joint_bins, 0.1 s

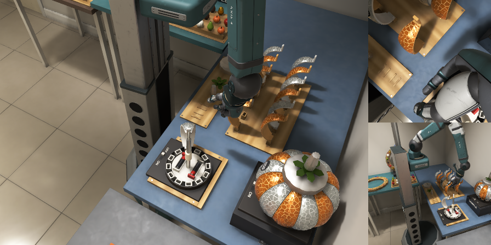R joints 47 49 114 39 -40, 256 -225 220, -78 27 -57, 61 10 -79, 7, tips 15 31 124, 16 62 126, 7 43 74. Torso joints 935. Base. Camera 419 -863 978, -23 56 -79, 92 38 0

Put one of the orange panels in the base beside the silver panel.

128 129 127 130 168 20 128 128 128 128 128 128 128 128 128 128 128 128 128
